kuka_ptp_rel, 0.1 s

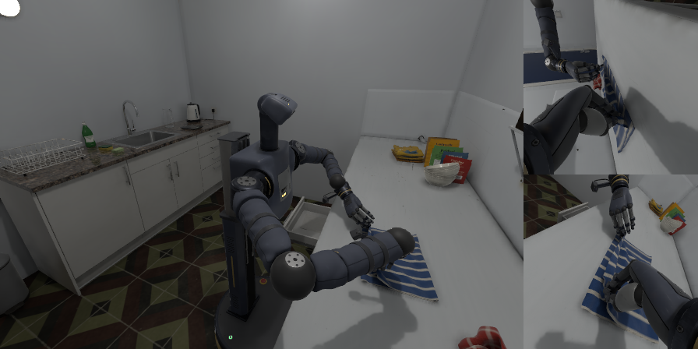R joints 85 47 -90 99 115 -62 -48, 484 -116 921, -6 0 -100, -5 100 0, 0, tips 13 42 123, 21 49 125, 4 54 125, -13 53 122, -29 55 110. L joints 43 68 -68 142 19 -38 -11, 442 131 916, 79 0 -62, -5 100 -7, 0, tips 15 -43 123, 22 -55 127, 4 -50 125, -13 -53 123, -29 -55 110. Torso joints 650. Base. Camera 417 -806 1525, -41 82 -41, 90 44 -1

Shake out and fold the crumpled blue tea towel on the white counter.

R: GRIP(33.4)
R: SET_thumb({thumb_x 0.3, thumb_y -4.0, thumb_z 0.0})
R: SET_index({index_x 0.4, index_y 1.1, index_z -0.3})
R: SET_ring({ring_x 0.4, ring_y -1.6, ring_z 0.5})
R: SET_little({little_x 0.3, little_y -1.0, little_z 0.7})
L: GRIP(36.0)
L: SET_thumb({thumb_x 0.2, thumb_y 4.2, thumb_z 0.4})
L: SET_index({index_x -0.7, index_y -2.6, index_z 0.1})
L: SET_middle({middle_x 1.3, middle_y 0.3, middle_z -1.5})
L: SET_ring({ring_x 0.4, ring_y 1.1, ring_z -0.5})
